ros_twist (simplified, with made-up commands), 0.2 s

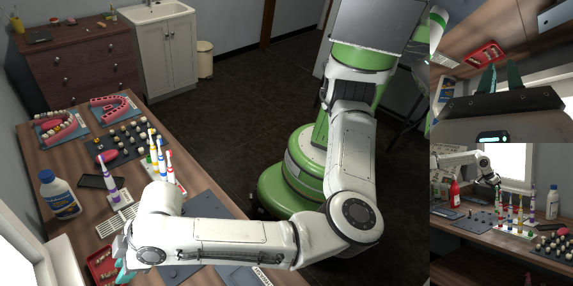R 932 -259 96, 39 -30 -87, 63 77 2, 26. Camera 1027 38 711, -61 -39 -68, -55 84 1

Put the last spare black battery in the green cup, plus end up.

twist: {linear: {x: -0.135, y: 0.143, z: -0.004}, angular: {x: -0.16, y: -0.26, z: 0.39}}
gripper: {position: 0.026}
